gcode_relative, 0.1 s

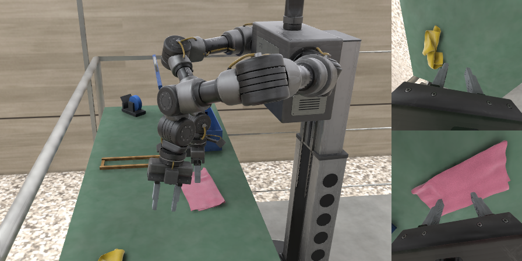R 388 65 57, 0 0 -100, 15 99 0, 65. L 540 409 178, 20 16 -97, -98 4 -19, 40. Base. Camera 615 1271 786, -16 -90 -41, -98 18 0

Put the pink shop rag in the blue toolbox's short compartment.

T1 G91 G1 X-1.7 Y2.3 Z-2.7 A0.0 B0.0 C2.2 S65.2
T2 G91 G1 X5.2 Y8.3 Z1.2 A0.6 B-0.5 C-0.3 S39.7
